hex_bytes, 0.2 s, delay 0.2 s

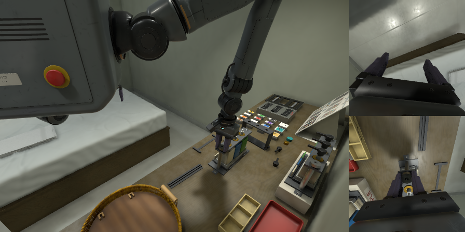R 200 478 549, 0 100 0, -71 0 70, 27. L -376 419 916, 0 100 0, -99 0 -13, 94. Base. Camera 1423, -1 51 86, 100 1 0

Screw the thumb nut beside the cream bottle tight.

800800800800800800954800800800800800800000800800800
